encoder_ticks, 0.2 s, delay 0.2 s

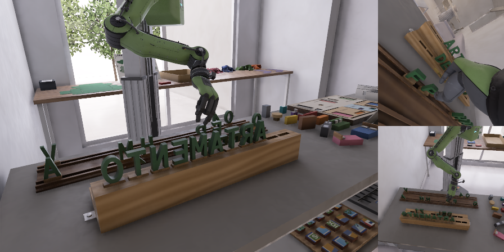R joints -27 49 107 -77 68, 288 -504 91, -25 -24 -94, 65 -76 2, 15, tips 15 26 124, 15 68 125, 6 44 74, -10 40 66. Torso joints 823. Base. Camera 385 -1235 321, -18 93 -32, 98 18 -3
1739,2605,3260,1177,2816,15,15,26,124,15,68,125,6,44,74,-10,40,66,823,0,0,2048

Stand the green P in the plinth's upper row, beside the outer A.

1753,2581,3227,1203,2797,15,15,27,124,15,68,125,6,44,73,-10,40,65,823,0,0,2048
